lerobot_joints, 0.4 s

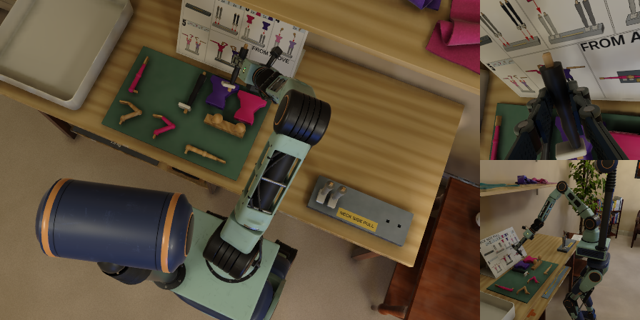R joints 10 43 22 114 114 19 63, 597 225 150, 46 56 -69, 31 -83 -47, 22. Torso joints 379. Base. Camera -44 -49 1481, 25 11 -96, 40 -92 0
{"j1.pos": 9.6, "j2.pos": 43.2, "j3.pos": 22.3, "j4.pos": 113.6, "j5.pos": 113.6, "j6.pos": 19.2, "j7.pos": 62.7, "grip.pos": 16, "t1.pos": 379.2, "forward.pos": 0.0, "left.pos": 0.0, "turn_left.pos": 0.0}

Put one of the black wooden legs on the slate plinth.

{"j1.pos": 9.7, "j2.pos": 43.2, "j3.pos": 22.4, "j4.pos": 113.6, "j5.pos": 113.5, "j6.pos": 19.2, "j7.pos": 62.8, "grip.pos": 0, "t1.pos": 379.2, "forward.pos": -8.7, "left.pos": -26.9, "turn_left.pos": 0.0}
